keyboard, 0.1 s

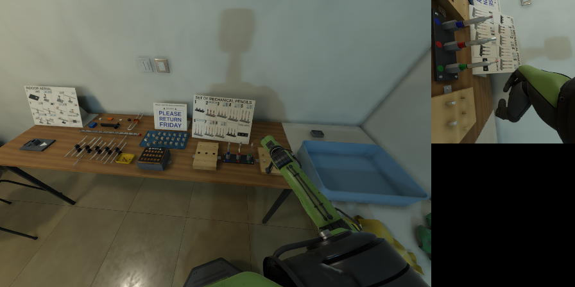R 302 575 552, 49 66 57, -55 -27 79, 10, tips 17 30 106, 18 65 108, 6 43 74, -10 40 66. Base. Head -17 45. Camera 737, 0 71 70, 100 0 0

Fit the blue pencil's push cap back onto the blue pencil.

> d1 f6 s2 k3 e5 j4
